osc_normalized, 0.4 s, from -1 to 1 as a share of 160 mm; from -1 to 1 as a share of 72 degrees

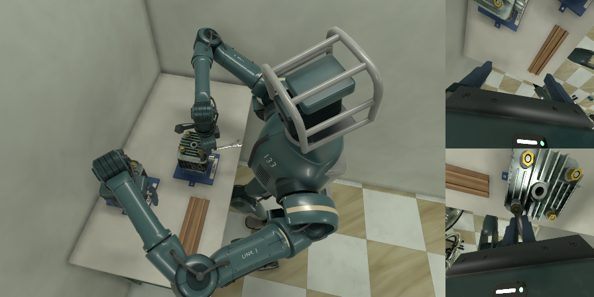R 301 -98 191, -3 -2 -100, 23 -97 1, 12. L 510 132 277, 1 0 -100, -100 1 -1, 110. Base. Camera 271 432 1016, -3 -54 -84, -100 3 1

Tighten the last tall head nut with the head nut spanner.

[-0.004, 0.040, 0.000, 0.003, -0.005, -0.197, 1.00, 0.000, 0.000, 0.000, 0.000, 0.000, 0.000, -1.00, 0.000, 0.000, 0.000]
